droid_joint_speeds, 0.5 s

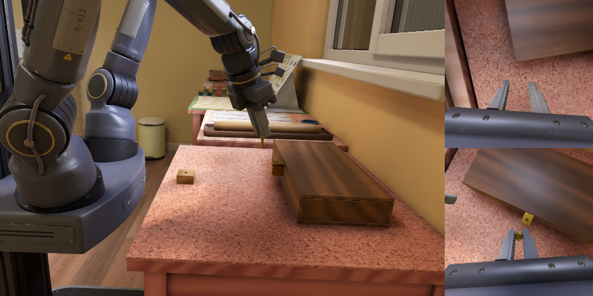R joints -12 26 22 107 -42 41 28, 468 -16 132, 36 21 -91, 49 -87 0, 13. L joints -27 23 -23 107 -13 39 -2, 480 176 94, 25 -7 -97, -26 -96 0, 33. Torso joints 389. Base. Camera 374 -779 314, 1 96 -28, 100 1 4

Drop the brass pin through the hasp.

[0.03, 0.18, -0.06, -0.15, -0.05, -0.06, -0.07, 0.93, 0.00, 0.00, 0.00, 0.00, 0.00, 0.00, 0.00, 0.70, 0.000, 0.000, 0.000, 0.000]
